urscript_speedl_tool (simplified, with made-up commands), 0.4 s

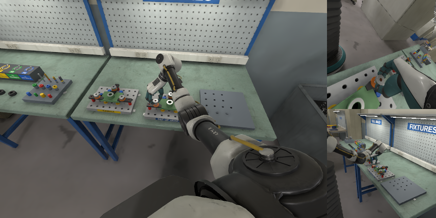R -45 573 540, 0 100 0, -91 -1 -42, 24, tips 16 28 124, 24 67 125, 6 68 125, -10 43 56, -22 42 51. Base. Head -30 50. Camera 1535, 0 77 64, 100 0 0

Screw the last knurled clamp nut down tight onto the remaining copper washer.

speedl(in_tool([0.002, -0.002, 0.018, 0.00, 0.00, 0.00]), a=5)
rq_move(230)
set_thumb([0.000, 0.000, 0.000])
set_index([0.000, 0.000, 0.000])
set_middle([0.000, 0.000, 0.000])
set_ring([0.000, 0.000, 0.000])
set_little([0.000, 0.000, 0.000])
set_base([0.000, 0.000, 0.000])
set_head([0.00, 0.00])
